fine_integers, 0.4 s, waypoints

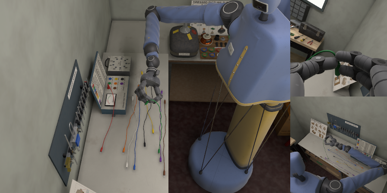R 675 126 1312, 35 93 -8, 86 -28 43, 0, tips 0 -13 159, 15 3 161, -15 12 161. Base. Camera 898 1048 2503, -14 -62 -77, -97 24 -2
67534,12575,131155,-13489,-14748,-17032,0,0,-1322,15942,1517,332,16070,-1517,1162,16092,0,0,0

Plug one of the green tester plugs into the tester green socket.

67745,12492,132541,-13562,-14754,-16938,0,0,-271,15289,1517,-430,15589,-1517,160,15634,0,1,-2
